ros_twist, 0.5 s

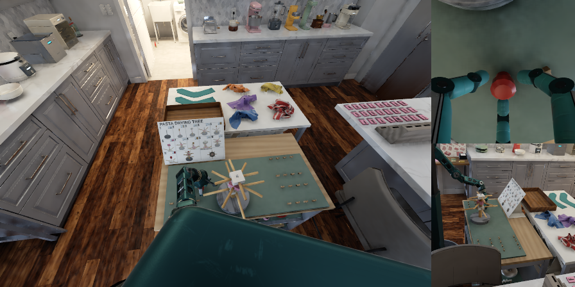R 235 -442 46, 0 -1 -100, 62 78 -1, 45, tips 0 -31 152, 27 15 153, -27 16 153. Base. Head -75 50. Camera 50 -75 935, 16 -62 -77, -97 -25 0

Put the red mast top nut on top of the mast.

twist: {linear: {x: 0.000, y: 0.000, z: 0.000}, angular: {x: 0.00, y: 0.00, z: 0.00}}
gripper: {position: 0.018}
thumb: {thumb_x: 0.000, thumb_y: 0.017, thumb_z: 0.000}
index: {index_x: -0.016, index_y: -0.009, index_z: 0.000}
middle: {middle_x: 0.016, middle_y: -0.009, middle_z: 0.000}
cmd_vel: {linear: {x: 0.000, y: 0.000}, angular: {z: 0.000}}
head: {pan: 0.00, tilt: 0.00}
